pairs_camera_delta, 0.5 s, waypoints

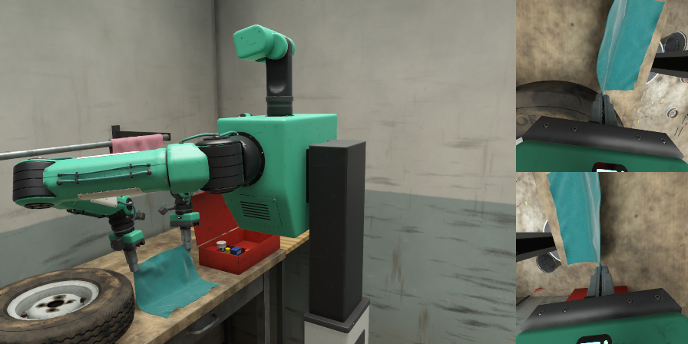R -263 273 1496, 9 100 1, -83 7 55, 2. L -398 307 1296, 19 96 19, 84 -6 -54, 2. Base. Camera 656, -2 -98 -17

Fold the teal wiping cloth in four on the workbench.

R: position x=+9 y=+11 z=-3 rotation rx=+1.9 ry=+0.8 rz=+3.1 grip=-2 | L: position x=+5 y=+11 z=-1 rotation rx=+2.0 ry=+0.8 rz=+3.1 grip=+1
